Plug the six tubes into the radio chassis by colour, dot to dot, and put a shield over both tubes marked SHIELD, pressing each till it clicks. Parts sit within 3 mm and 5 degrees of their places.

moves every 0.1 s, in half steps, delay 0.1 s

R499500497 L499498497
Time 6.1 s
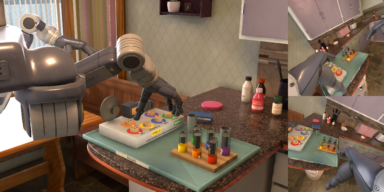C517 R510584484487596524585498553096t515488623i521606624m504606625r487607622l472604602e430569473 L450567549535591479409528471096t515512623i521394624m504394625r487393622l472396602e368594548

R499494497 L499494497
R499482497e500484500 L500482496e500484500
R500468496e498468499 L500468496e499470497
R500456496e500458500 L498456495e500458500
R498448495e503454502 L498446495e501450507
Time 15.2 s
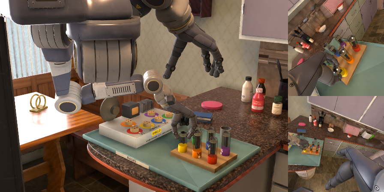C517 R529547454490596525591498542096t515488623i521606624m504606625r487607622l472604602e466527479 L538628544500600500404500471027t515475624i524434626m507434626r490460566l479461560e436591541

Lt500495499i500502499m500502499r500500499l500500499
Lt501487497i499504498m499505498r500500497l501500498
Lt502480495i499506498m499508497l501500497
Lt501486496i499506498m500506497r500500497
L499490497t501486496i499508498m500508497r500500497l501500497
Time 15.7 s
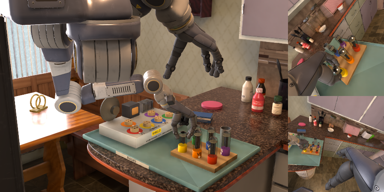C517 R529547454490596525591498542096t515488623i521606624m504606625r487607622l472604602e466527479 L538628544500600500404500471023t515473624i524435625m506435625r490460564l479461558e436591541

L497478498500502500500r500500497
L494452503500506500500r500500497l501500498
L488432514502514501500t501485497r500500497l500500498
L472428533502532501500t501484496l500500498
L457436552499550502500i499508498r500499497l500499498
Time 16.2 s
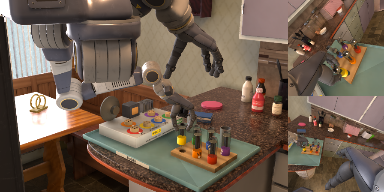C517 R530547454490596525591498542096t515488623i521606624m504606625r487607622l472604602e466527479 L536617546500600501402500480023t515474624i524436625m506435625r491460560l479461554e434586548

L444460567499566502500t501482495i498509497m500509497
L436482577499574502500t502480494i498510497l500499499
L433494582498578499500r499499499l500499499
L435498583498580499500
L437498579500578500500r499499499l500499499
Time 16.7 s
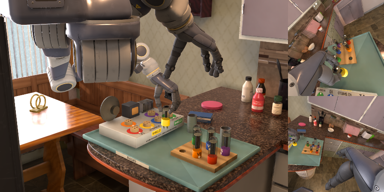C517 R529547454490596525591498542096t515488623i521606624m504606625r487607622l472604602e466526479 L519610567499600501410499544023t515473624i524436625m506435625r490459557l479460552e427573560

L440498574500576500500
R498500495 L449502563500564500500e533450535
L459504548500550500500r500498499e532458525
L473508528500532500500e524476514
L487510511500516500500
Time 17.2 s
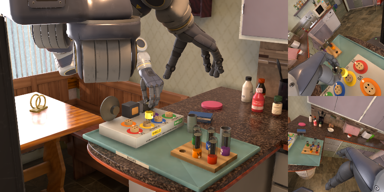C517 R529547454490596525591498542096t515488623i521606624m504606625r487607622l472604602e466526479 L506610585500600500450500587023t515473624i524436625m506435625r490457556l478459551e434562567

L495506502
L499502497
hold
L499500497
hold
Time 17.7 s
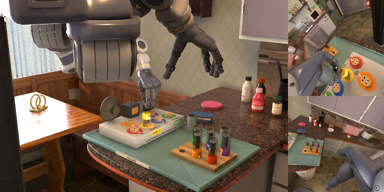C517 R529547454490596525591498542096t515488623i521606624m504606625r487607622l472604602e466526479 L505612586500600500454500589023t515473624i524436625m506435625r490457556l478459551e435562567

hold
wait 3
L499498497501502498500
L501500498
L500500500
L500500500499500497500
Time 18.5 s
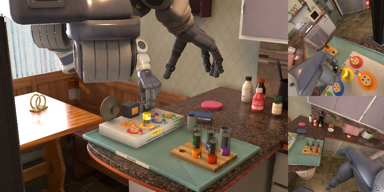C517 R529547454490596525591498542096t515488623i521606624m504606625r487607622l472604602e466526479 L505613587501600500455500589023t515473624i524436625m506435625r490457556l478459551e435562567

L498500499
L498502499
hold
L500500496
L498502495
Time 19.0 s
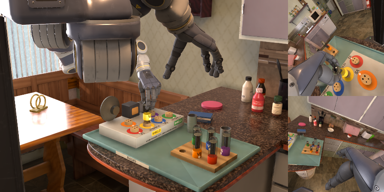C517 R529547454490596525591498542096t515488623i521606624m504606625r487607622l472604602e466526479 L505613587502600500454501589023t515473624i524436625m506435625r490457556l478459551e435562567

L497504496
L499502497
L499502497
hold
hold
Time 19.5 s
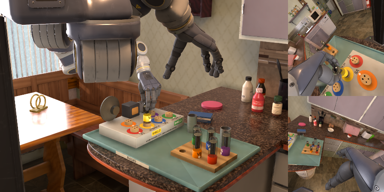C517 R529547454490596525591498542096t515488623i521606624m504606625r487607622l472604602e466526479 L505615587502600500455501589023t515473624i524436625m506435625r490457556l478459551e435563567

hold
L499504497t503471489i498515495m499514494
L499512497t504463484i497520493m499519492
L498516495t504462483i497520492m499519491
L498516495t504462483i497521492m499520491
L497518496
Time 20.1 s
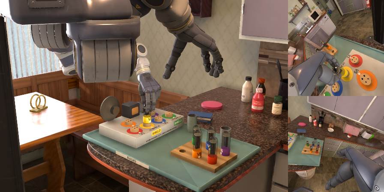C517 R529547454490596525591498542096t515488623i521606624m504606625r487607622l472604602e466526479 L505617587502600500455501589021t515472624i523436625m506436625r490457556l478459551e436563566

L499524497
L501526498
hold
L499518497
L499512497
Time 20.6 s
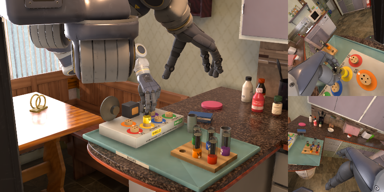C517 R529547453490596525591498542096t515488623i521606624m504606625r487607622l472604602e466527479 L505617587502600500455501589021t514473624i524437625m504437625r490457556l478459551e436564566

L501506498
L499500497
L500498496
L500496496
hold
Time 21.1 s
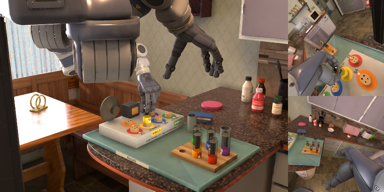C517 R529547454490596525591498542096t515488623i521606624m504606625r487607622l472604602e466527479 L505617587502600500455501589021t515473624i524436625m504437625r490457556l478459551e436564566

hold
L499500497t502479494i498510497m501510496
Lt500499500i500500501m500501500
Lt500501500i500499500m500499500
Lt500502500i500497500m499497500
L499500497t500503499i500496499m499496499
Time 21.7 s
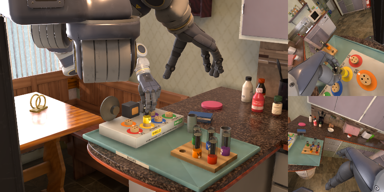C517 R529547453490596525591498542096t515488623i521606624m504606625r487607622l472604602e467526479 L505617587502600500455501589025t515475624i524435626m504435626r490457556l478459551e436564566

Lt500507500i500492500m500492500r500501502l500501502
Lt500508500i500492500m501492500r500504503l501503503
Lt500505500i500494500m502494500r500501505l500502505
Lt501501500m502497500r500501503
Lr500499505l500500502
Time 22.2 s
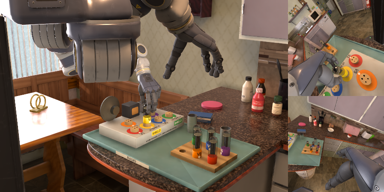C517 R529547454490596525591498542096t515488623i521606624m504606625r487607622l472604602e466526479 L505617587502600500455501589042t514483624i524426625m505426625r490460559l479461554e436564566

L499494497l501500502
L499486497
L499472497r500500502l501500502e498484508
L500454496l500500502
L508450491500498500500
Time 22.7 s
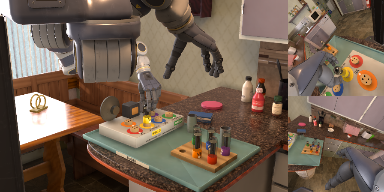C517 R529547454490596525591498542096t515488623i521606624m504606625r487607622l472604602e466526479 L505613587502600500455501589042t515482624i524425625m506425625r490459564l479461558e435561567

L520462481500494500500r500501501
L538480469502488501500
L556492458502482501500
L568496449500478500500e524510495
L576498442500476500500e528508495
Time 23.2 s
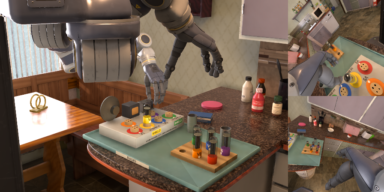C517 R529547454490596525591498542096t515488623i521606624m504606625r487607622l472604602e466526479 L516606580501600501445500584042t515482624i524425625m506425625r490460566l478461559e438562567

L579498441500474500500e533510494
L580498439500474500500e536508493
L580498439501474498500
L579500441501474498500
L579500441500474500500
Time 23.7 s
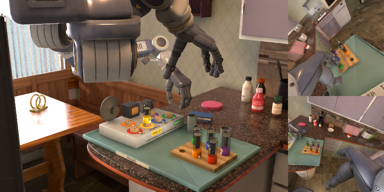C517 R529547454490596525591498542096t515488623i521606624m504606625r487607622l472604602e466526479 L536606566500600501428500569042t515482624i524425625m506425625r490460566l478461559e446564565

L580498439500474500500e552496490
L580498439500474500500e554492489
L579498441501474498500e556490486
L576506442501474498500
L575518444500476500500
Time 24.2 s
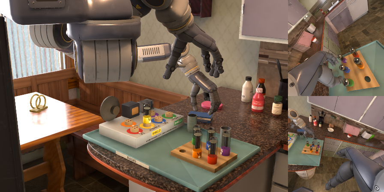C517 R529547454490596525591498542096t515488623i521606624m504606625r487607622l472604602e466527479 L559606550500600500413500549042t515482624i524425625m506425625r490460566l478461559e461563562

L565530449500478500500
L552538460501482498500
L534538473501488498500
L516524484
L504510493500498500500
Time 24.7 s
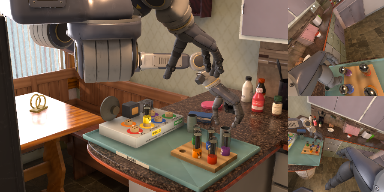C517 R530547453490596525591498542096t515488623i521606624m504606625r487607622l472604602e466527479 L576615538499600500405499532042t515482624i524425625m506425625r490460566l478461559e475564554

L499502497
hold
L499498497501500498500
hold
hold
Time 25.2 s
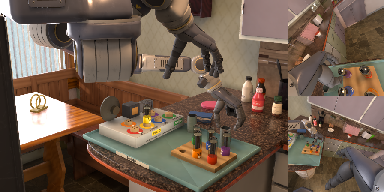C517 R529547454490596525591498542096t515488623i521606624m504606625r487607622l472604602e466527479 L576616537500600500405500532042t515482624i524425625m506425625r490460566l478461559e475564554

L499508497500498500500
L497518496
L497528498e500506496
L498532499t500496500i500504500m500504500e501506494
L499526497i500505500m500505500
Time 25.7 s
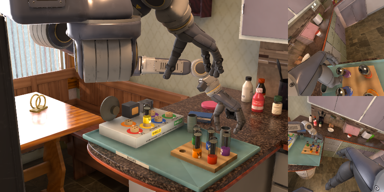C517 R529547454490596525591498542096t515488623i521606624m504606625r487607622l472604602e466527479 L576620537500600500405500531042t515482624i524425625m506425625r490460566l478461559e475565553

L497518496t500496500m500505500
L499510497t500496500i500505500m500505500
L499504497i500505500m500505500
L497500496t500497500m500505500
L497500496t500496500i500505500m500505500
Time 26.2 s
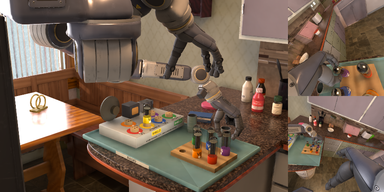C517 R529547454490596525591498542096t515488623i521606624m504606625r487607622l472604602e466527479 L576625538500600500405500531029t515476624i524432625m506432625r490460566l478461559e475567552

Li500505500m500505500
Lt500499500i500501500m500501500
Lt500492498i499503499m500503498r500500499l501500499
Lt501483496i499506498m500506497r500500497l501499498
Lt502479494i498509497m500508496l501499497
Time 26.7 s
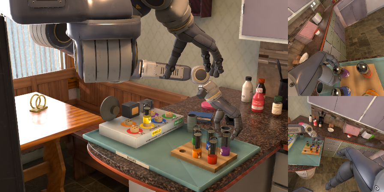C517 R529547454490596525591498542096t515488623i521606624m504606625r487607622l472604602e466527479 L576625537500600500405500531025t515475624i524435625m506436625r490460565l479461559e475567552

L499492497r500500497
L499482497t502480494i498510497m500510496r500500497l500500498
L498460499i499511497l500500498
L496436500500498500500r500500497l500500498
L493414505500494500500m499510497l500499498e495466525
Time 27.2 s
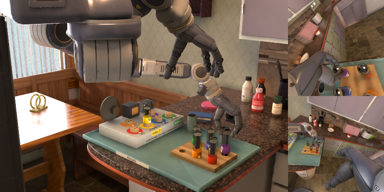C517 R529547454490596525591498542096t515488623i521606624m504606625r487607622l472604602e466527479 L576621537500600500405500531023t515473624i524435625m506436625r490460561l479460555e475566553

L486406513500488500500r500499497l500499498e491462529
L473412531500476500500e476466535
L460428546500462500500r500499498l500499498
L448452560500450500500
L442476571500444500500
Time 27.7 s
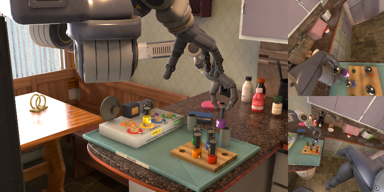C517 R529547453490596525591498542096t515488623i521606624m504606625r487607622l472604602e466527479 L571598545500600500401500512023t515474624i524435625m506437625r490459558l478459552e469558562

L437490575500440500500r499499499
L437496575500438500500e448506515
L438500573499440502500
L437500575501440503500
L439498576502438501500
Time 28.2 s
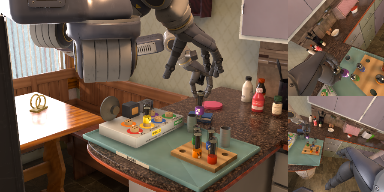C517 R529547454490596525591498542096t515488623i521606624m504606625r487607622l472604602e466526479 L554595566500600500410500457023t515474624i524435625m506437625r490458557l478459551e453560566

L439498576500438500500e473504503
L437498575500440500500e477500503
L437498575502440501500e485500503
L437498575501440503500e492498502
L437498575500440500500e494496503
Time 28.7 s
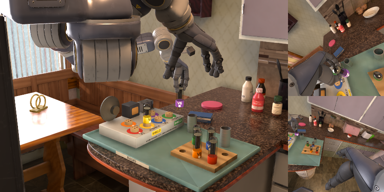C517 R529547454490596525591498542096t515488623i521606624m504606625r487607622l472604602e466526479 L536595588500600500449500414023t515474624i524435625m506437625r490458556l478459551e445562567

L438498573500438500500e496494503
L437502575502438501500e503494502
L440514574502442501500e506498501
L443530569500446500500e508504498
L453542556500454500500e512506495
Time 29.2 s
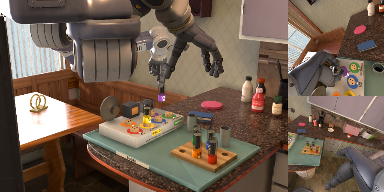C517 R529547454490596525591498542096t515488623i521606624m504606625r487607622l472604602e466526479 L519597610500600500506500400023t515473624i524435625m506437625r490458556l478459551e444561567

L464550539501466503500e513508493
L478542522502480501500
L489526508502490501500
L496512500
L499504497
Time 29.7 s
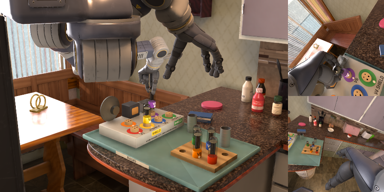C517 R529547454490596525591498542096t515488623i521606624m504606625r487607622l472604602e466526479 L510609620499600500534500406023t515473624i524435625m506437625r490458556l478459551e446564566

hold
hold
L499498497
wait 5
L498498495501498498500
L497500494
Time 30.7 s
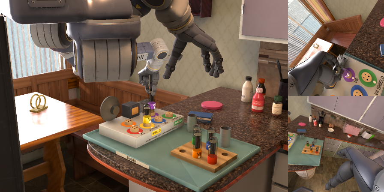C517 R529547454490596525591498542096t515488623i521606624m504606625r487607622l472604602e466526479 L510609620499600500534500406023t515473624i524435625m506437625r490458556l478459551e446564566

L497500494502498501500
L498500495
hold
L497502496
L497502496
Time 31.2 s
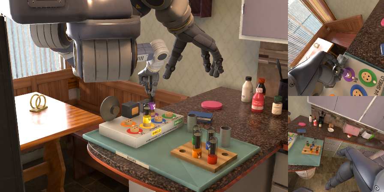C517 R529547454490596525591498542096t515488623i521606624m504606625r487607622l472604602e466526479 L510610620499600501535501406023t515473624i524435625m506437625r490458556l478459551e446564565

L499502497
L499502497
L499502497
Lt503481495r500499499
hold
